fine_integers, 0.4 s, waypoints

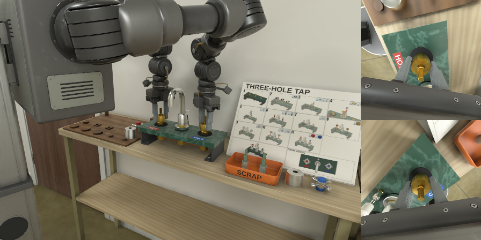R 532 -103 107, 0 0 -100, -20 -98 0, 37. L 464 89 107, 0 0 -100, 100 -9 0, 38. Base. Camera -148 -742 434, 62 72 -31, 76 -65 1
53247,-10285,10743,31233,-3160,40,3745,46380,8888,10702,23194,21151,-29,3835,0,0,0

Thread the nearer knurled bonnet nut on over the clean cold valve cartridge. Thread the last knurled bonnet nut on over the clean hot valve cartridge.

53258,-10201,10621,26260,-17302,17,0,46397,8885,10586,30359,7942,6,2844,0,0,-1
